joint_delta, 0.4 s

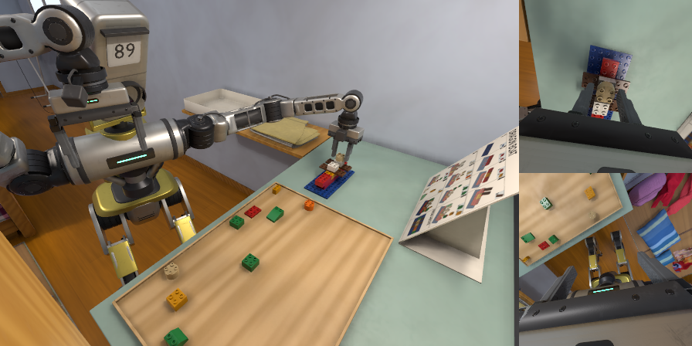R joints 158 20 -106 95 -27 97 -110, 271 -45 318, 0 0 -100, 0 -100 0, 110. L joints 73 95 -57 66 85 -105 -105, 277 673 89, 0 0 -100, 97 24 0, 42. Torso joints 217. Base. Camera 793 -50 563, -69 47 -56, 56 83 1

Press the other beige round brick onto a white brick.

R500500500499500500500500 L502498505497496493499504 B500500500
